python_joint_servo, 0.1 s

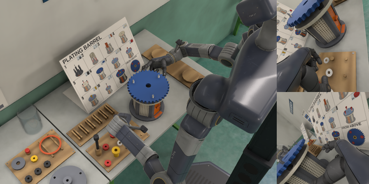R joints 32 34 -41 27 112 -83 -38, 486 -105 83, -39 91 -15, 92 39 0, 89, tips 15 -5 124, 24 99 125, 7 98 125, -10 40 66, -21 40 59. L joints 86 36 -102 89 67 -59 -57, 409 206 38, 0 0 -100, -50 87 0, 21, tips 16 -22 106, 17 -71 108, 6 -44 74, -10 -40 66, -22 -39 59. Torso joints 718. Base. Camera -102 819 1331, 37 -50 -78, -79 -61 2
right.servo_j([0.550, 0.585, -0.716, 0.472, 1.956, -1.451, -0.670])
right.gripper.move(0.089)
right.move_thumb(0.015, -0.005, 0.124)
right.move_index(0.024, 0.099, 0.125)
right.move_middle(0.007, 0.098, 0.125)
right.move_ring(-0.010, 0.040, 0.066)
right.move_little(-0.021, 0.040, 0.059)
left.servo_j([1.494, 0.637, -1.778, 1.553, 1.164, -1.022, -1.002])
left.gripper.move(0.021)
left.move_thumb(0.016, -0.022, 0.106)
left.move_index(0.017, -0.071, 0.108)
left.move_middle(0.006, -0.044, 0.074)
left.move_ring(-0.010, -0.040, 0.066)
left.move_little(-0.022, -0.039, 0.059)
torso.move(0.718)
base.move(0.000, 0.000, 0.000)

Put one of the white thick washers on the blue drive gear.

right.move_index(0.023, 0.099, 0.125)
right.move_middle(0.007, 0.099, 0.125)
left.servo_j([1.494, 0.618, -1.787, 1.509, 1.168, -0.999, -1.041])
left.gripper.move(0.020)
left.move_index(0.017, -0.072, 0.108)
left.move_little(-0.021, -0.039, 0.059)
